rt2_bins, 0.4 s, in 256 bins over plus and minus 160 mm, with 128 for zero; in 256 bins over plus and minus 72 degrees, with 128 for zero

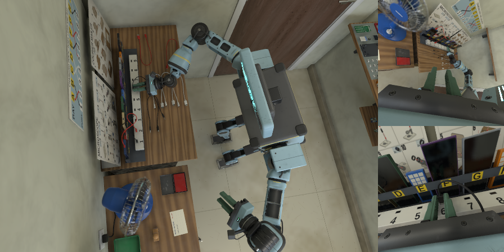R 680 -333 62, 96 -9 -27, -10 -100 0, 15. L 428 345 431, 39 -75 -53, -35 -66 67, 22. Base. Camera 669 304 1436, -17 -25 -95, -97 22 11

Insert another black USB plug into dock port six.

0 127 128 127 128 128 128 254 128 128 128 128 128 128 204 128 128 128
